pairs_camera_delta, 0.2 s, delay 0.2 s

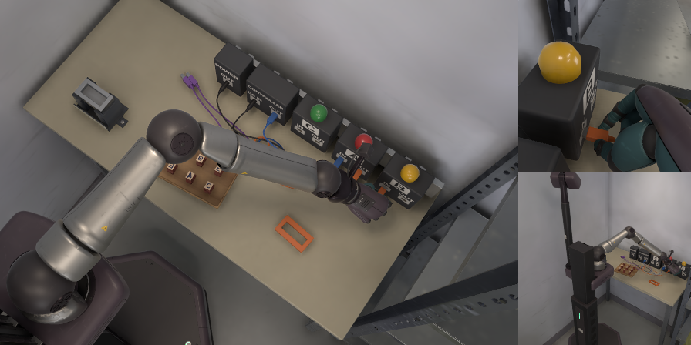R 287 53 1455, 28 -12 95, 74 66 -14, 0, tips 13 38 123, 15 61 126, 7 45 63, -10 43 56, -22 42 51. Camera 1461, 0 -29 -96

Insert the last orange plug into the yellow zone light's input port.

position x=+3 y=-14 z=+4 rotation rx=+0.3 ry=+0.0 rz=-0.5 thumb thumb_x=+8 thumb_y=+35 thumb_z=-20 index index_x=+10 index_y=-43 index_z=-27 middle middle_x=+0 middle_y=+0 middle_z=+0 ring ring_x=+0 ring_y=+0 ring_z=+0 little little_x=+0 little_y=+0 little_z=+0
